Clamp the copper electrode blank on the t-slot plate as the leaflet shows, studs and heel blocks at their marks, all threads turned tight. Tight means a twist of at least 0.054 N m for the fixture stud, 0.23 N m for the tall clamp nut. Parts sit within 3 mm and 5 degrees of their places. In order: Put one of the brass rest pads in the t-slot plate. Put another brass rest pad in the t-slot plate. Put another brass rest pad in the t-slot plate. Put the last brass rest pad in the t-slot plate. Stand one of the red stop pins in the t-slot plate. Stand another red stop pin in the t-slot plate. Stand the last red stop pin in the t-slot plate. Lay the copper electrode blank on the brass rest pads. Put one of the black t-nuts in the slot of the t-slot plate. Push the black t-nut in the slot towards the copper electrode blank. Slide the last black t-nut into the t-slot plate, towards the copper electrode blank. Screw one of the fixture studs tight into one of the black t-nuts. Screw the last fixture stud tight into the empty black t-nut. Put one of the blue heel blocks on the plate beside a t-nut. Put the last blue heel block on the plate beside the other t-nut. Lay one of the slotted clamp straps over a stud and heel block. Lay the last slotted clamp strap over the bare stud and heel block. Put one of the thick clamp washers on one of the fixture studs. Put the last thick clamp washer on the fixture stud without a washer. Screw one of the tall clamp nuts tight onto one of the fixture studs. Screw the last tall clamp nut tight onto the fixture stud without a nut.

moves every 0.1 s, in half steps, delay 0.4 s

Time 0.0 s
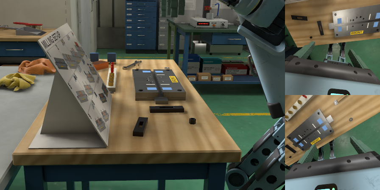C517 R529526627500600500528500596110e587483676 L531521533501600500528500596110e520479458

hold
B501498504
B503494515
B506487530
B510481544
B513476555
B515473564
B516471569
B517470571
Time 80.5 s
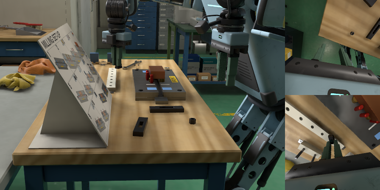C517 R481572578500600500585500448011e500498651 L556557461501600500479500598044e626513429

R576512398498468500500e509510394
R574516398498470500500e516516396
R564514404498474500500e522516401
R552516421500478500500
R535518443500482500500
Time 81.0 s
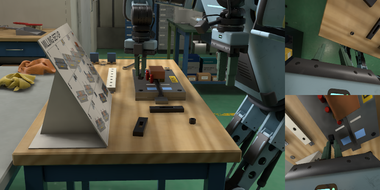C517 R505576552500600500598500480011e499500626 L556557461501600500479500598044e626513429

R519520468498486500500
R508524486498490500500
R502526496
R500518498
R500508500
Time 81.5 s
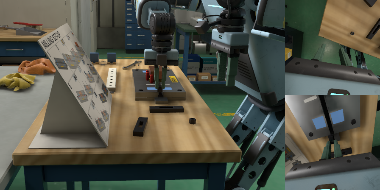C517 R520580530500600500600500502011e504504602 L556557461501600500479500598044e626513429

hold
hold
hold
R500500502
R500502504
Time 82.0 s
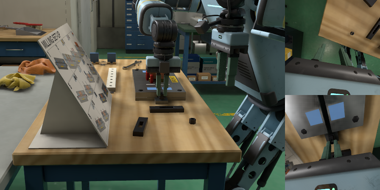C517 R522586527500600499600500508011e505508600 L556557461501600500479500598044e626513429

R500504504
R498506506502500500500
R498506506
R500504506
R500504508
R500504508
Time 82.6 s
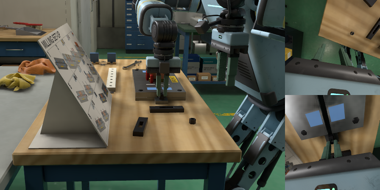C517 R522586528500600499600500508011e504508600 L556557461501600500479500598044e626513429

R500506510
R500506512
R498504512
R498504512
R498506512
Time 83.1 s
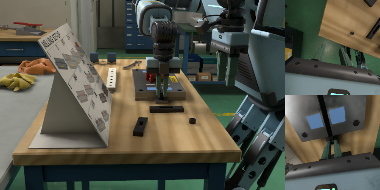C517 R522587529500600499600500508011e504508601 L556557461501600500479500598044e626513429

R498506510500500500510
R500506508
R500496496
R500494492
hold
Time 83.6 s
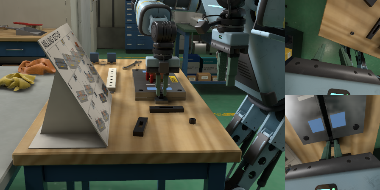C517 R522587532500600499600500508011e503508604 L557557461501600500479500598044e626513429

hold
hold
hold
R502500500500500500479
R502498496
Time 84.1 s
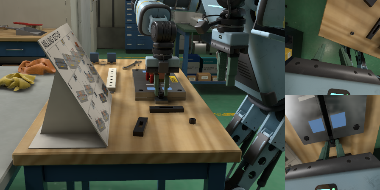C517 R521587532500600499600500508021e503508604 L556557461501600500479500598044e626513429

R500498492
R500498490
R500496490
R500496490
R500494494
R500494500
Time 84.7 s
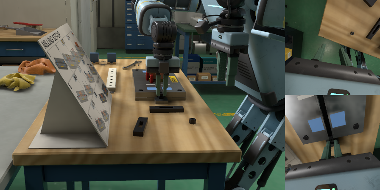C517 R522587531500600499600500508011e503508603 L556557461501600500479500598044e626513429

R500498506
R500502510
R500502514
R500500500500500500500
R500502500502500500500
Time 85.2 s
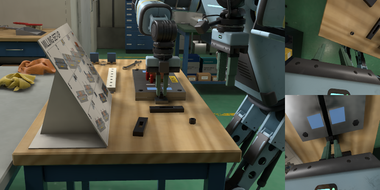C517 R522586529500600499600500508011e504508602 L556557461501600500479500598044e626513429

hold
hold
R500500502
hold
R500500502502500500500
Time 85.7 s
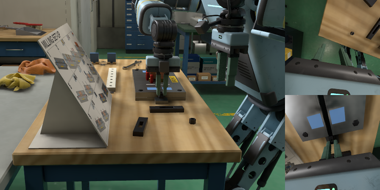C517 R522586529500600498600500508011e504508602 L556557461501600500479500598044e626513429

R500500498
R500498494
R502496492
R502496492
R500496494
hold
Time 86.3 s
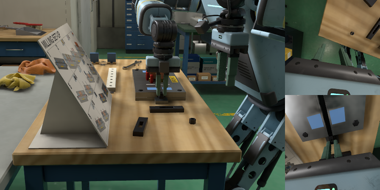C517 R522586529500600499600500508011e504508602 L556557461501600500479500598044e626513429

hold
hold
R500502500
R500504502
R500506504500502498500
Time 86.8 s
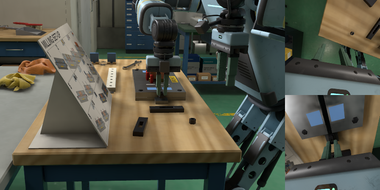C517 R522585528500600499600500508011e504508600 L556557461501600500479500598044e626513429

R500506506
R500508506
R500506504
R500504504
R498506506
R498506510
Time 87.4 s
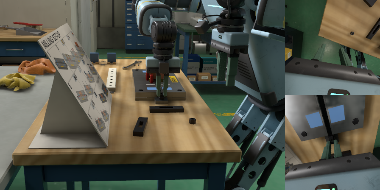C517 R522587528501600499600499507011e504508601 L556557461501600500479500598044e626513429

R498506512
R500506514
R500500500
R500502494
R500502496
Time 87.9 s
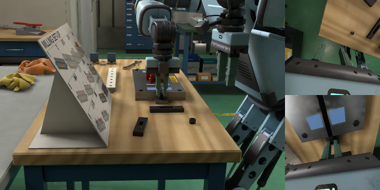C517 R522587529501600499600499507011e504509602 L557557461501600500479500598044e626513429

hold
hold
hold
R500504500
R500504498
R500504494
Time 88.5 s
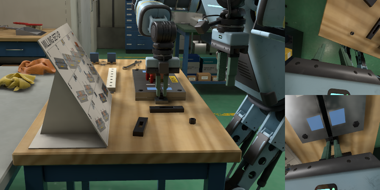C517 R522587530501600499600499507011e504509602 L556557461501600500479500598044e626513429

R500502500
hold
hold
hold
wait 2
R500504502502500500511
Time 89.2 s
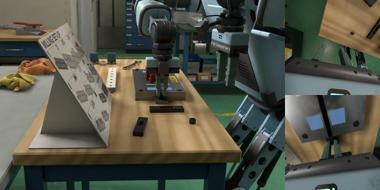C517 R522587530501600499600499507011e504509602 L556557461501600500479500598044e626513429

hold
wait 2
R500496500
R500488500
R500476500
R500470498
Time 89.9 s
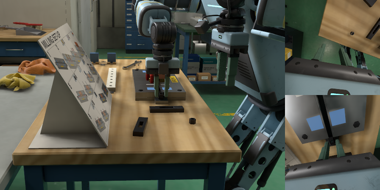C517 R522588530501600500600499507022e504509602 L556557461501600500479500598044e626513429

R500476498498500500503
R500494498
R498504500
R500506500
hold
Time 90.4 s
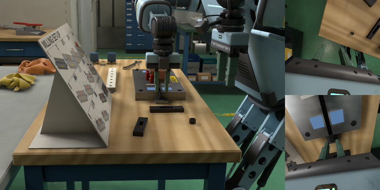C517 R522583530501600500600499507022e504506602 L556557461501600500479500598044e626513429

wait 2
R500502498
R500506494500500500515
R500510490
R498510488502498500540
R486504490502498500540
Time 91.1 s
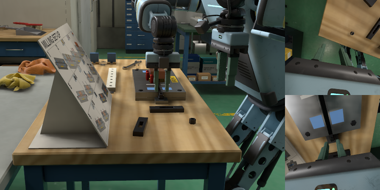C517 R522583530501600499600499507025e504506603 L556557461501600500479500598044e626513429

R470500491500500500540
R450498489500500500540
R438500489500500500527
R446508491
R464516497
